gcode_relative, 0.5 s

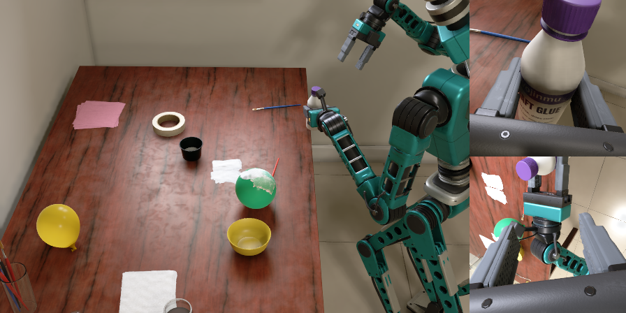R 420 26 1028, 12 53 -84, -42 -74 -53, 64. L 492 99 844, 80 -49 -34, -52 -85 0, 51. Camera -654 1471 2075, 58 -52 -63, -67 -74 -2

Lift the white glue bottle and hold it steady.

T1 G91 G1 X17.6 Y22.3 Z-15.6 A-8.9 B8.5 C-15.7 S60.2
T2 G91 G1 X-2.3 Y-3.7 Z-0.5 A0.0 B0.0 C0.0 S28.0
